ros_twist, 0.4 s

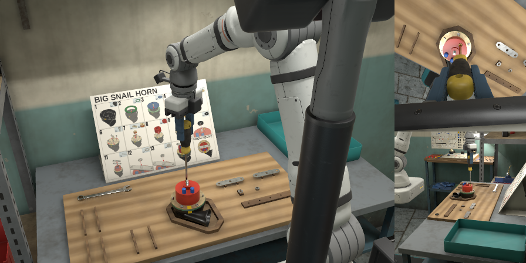R 540 119 1137, 0 0 -100, 58 -82 0, 31. Base. Camera -400 420 1704, 82 -29 -50, -34 -94 -1

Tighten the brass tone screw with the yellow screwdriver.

twist: {linear: {x: -0.004, y: -0.001, z: 0.025}, angular: {x: 0.00, y: -0.01, z: 0.96}}
gripper: {position: 0.022}
cmd_vel: {linear: {x: 0.000, y: 0.000}, angular: {z: 0.000}}
